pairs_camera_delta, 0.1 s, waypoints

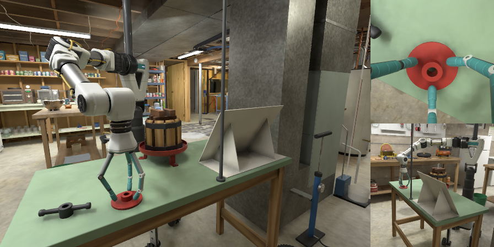R -185 222 575, 2 98 18, 83 -11 54, 56, tips 0 -35 199, 29 17 199, -30 17 200. Base. Camera 342, -1 -98 -18

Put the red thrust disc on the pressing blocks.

position x=+0 y=+0 z=+0 rotation rx=-0.2 ry=-0.1 rz=+0.4 grip=-7 thumb thumb_x=+0 thumb_y=+5 thumb_z=+0 index index_x=-4 index_y=-2 index_z=+0 middle middle_x=+5 middle_y=-2 middle_z=+0 | base forward=+0 left=+0 turn_left=+0.0
